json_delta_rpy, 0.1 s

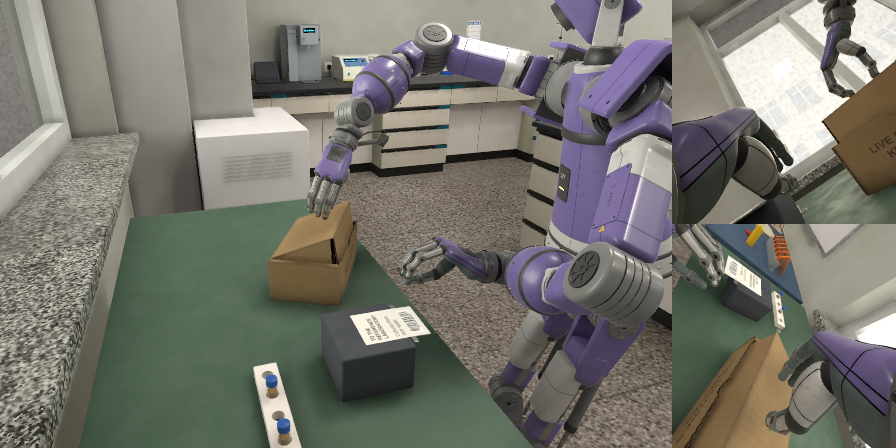R 547 2 1069, 25 -3 -97, 21 98 2, 42, tips 15 18 125, 21 75 125, 4 75 125, -13 75 121. L 382 171 998, 87 18 -46, -46 -7 -88, 12, tips 15 -33 125, 21 -60 126, 4 -61 126, -13 -61 122. Base. Camera 488 1001 1455, 4 -92 -39, -100 -4 -1

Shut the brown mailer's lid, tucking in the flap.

{"right": {"position": {"x": -5.1, "y": 0.8, "z": -10.9}}, "left": {"position": {"x": -8.3, "y": 22.0, "z": -2.6}, "rotation": {"roll": 0.4, "pitch": -2.4, "yaw": 1.4}}}
